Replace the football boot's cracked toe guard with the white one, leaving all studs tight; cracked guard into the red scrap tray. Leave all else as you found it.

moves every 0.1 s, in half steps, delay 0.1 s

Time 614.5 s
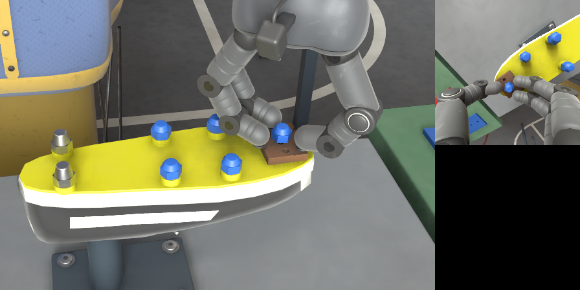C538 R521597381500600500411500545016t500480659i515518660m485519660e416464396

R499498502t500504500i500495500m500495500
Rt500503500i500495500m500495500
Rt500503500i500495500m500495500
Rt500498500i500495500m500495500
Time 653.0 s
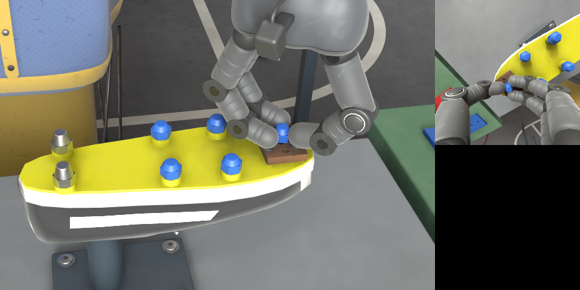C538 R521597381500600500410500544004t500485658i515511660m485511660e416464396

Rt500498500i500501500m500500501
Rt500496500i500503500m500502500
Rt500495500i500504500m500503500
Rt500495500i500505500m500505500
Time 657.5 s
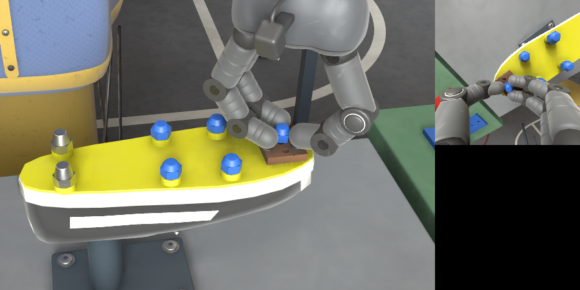C538 R520597381500600500411500545006t500483659i515511661m485511661e416464396

Rt500505498i500496498m500498498
R502498501500496500500t500505498i500495498m500498497
Rt500501499i500499499m500500499
Rt500496500i500505500m500506500
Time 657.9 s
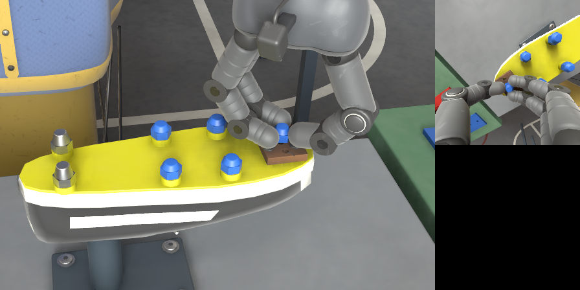C538 R521597381500600500410500543004t500485658i515511660m485511660e417464396

R499498502t500493501i500509500m500509500
Ri500509500m500509500
Rt500496500
Rm500502500
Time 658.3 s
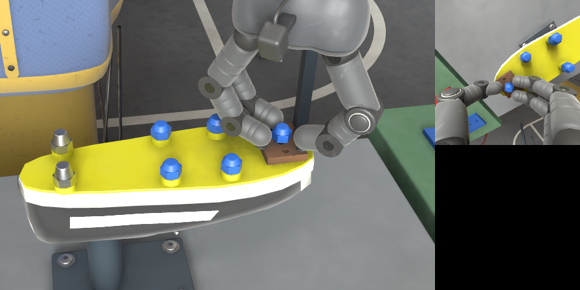C538 R521597381500600500410500543018t500479659i515519660m485520660e417464396

hold
R500498503
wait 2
R499498502498502499500
R499498502498504499500t500505500i500496500m500496500
R500498503500504500500t500506500i500495500m500495500
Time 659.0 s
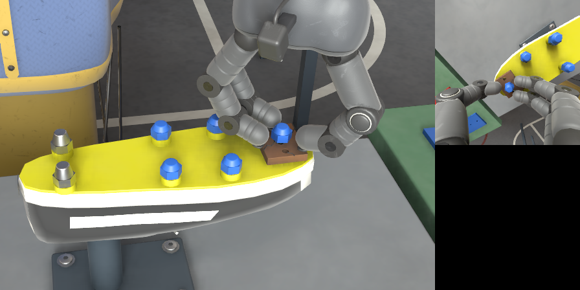C538 R521597381500600500410500544021t500478658i515521660m485521660e416464396

Ri500495500m500495500
Rt500503500i500495500m500495500
Rt500503500i500495500m500495500
Ri500495500m500495500
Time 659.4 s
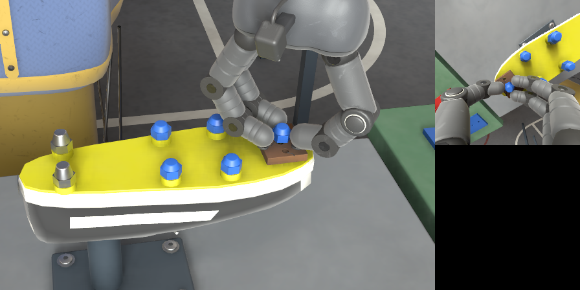C538 R521597381500600500411500545009t500484658i515515660m485515660e416464396

Rt500500501i500495500m500495500
Rt500498500i500500499m500494500
Rt500500499i500499499m500499499
R499498502500498500500t500503498i500498498m500499498e505498507
R500498500500496500500t500505497i500496498m500498497e504498508
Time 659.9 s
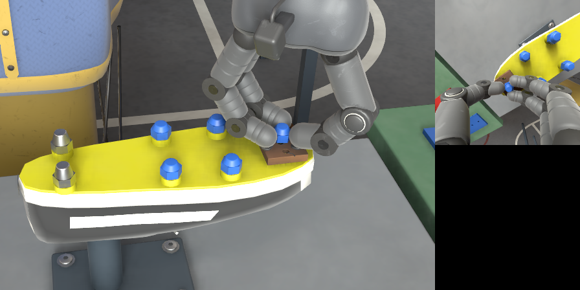C538 R521597381500600500411500545006t500484659i515512660m485511661e416464396

Rt500503499i500498499m500498499e505500504
Rt500501500i500499500m500499500
Rt500498501i500502501m500501501
Rt500496500i500503500m500502500
R500498503t500495500i500504500m500504500
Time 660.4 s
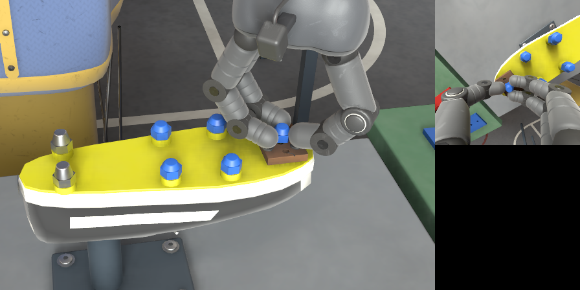C538 R521597381500600500410500544005t500484658i515512660m485511661e417463397

Rt500495500i500505500m500505500
Ri500506500m500510500
Rm500507500
Rm500504499
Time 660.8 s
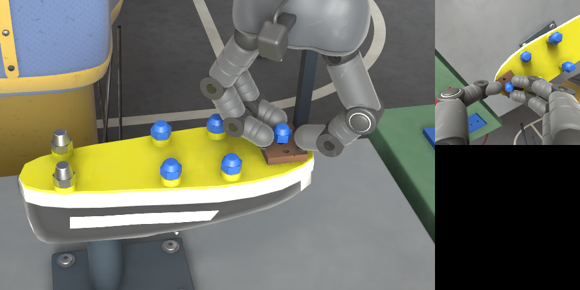C538 R521597381500600500410500544016t500479659i515518660m485517661e417463397

hold
R499498502
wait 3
R499498502499502502500t500505500i500496500m500496500
Rt500506500i500495500m500495500
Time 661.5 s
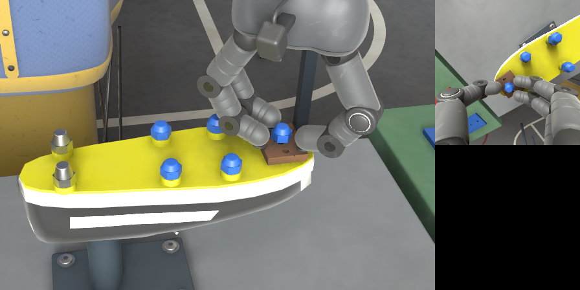C538 R521597381500600500410500544020t500478659i515520660m485521660e417463397

Ri500495500
Rt500504500i500495500m500495500
Rt500503500i500495500m500495500
Rt500498500i500495500m500495500
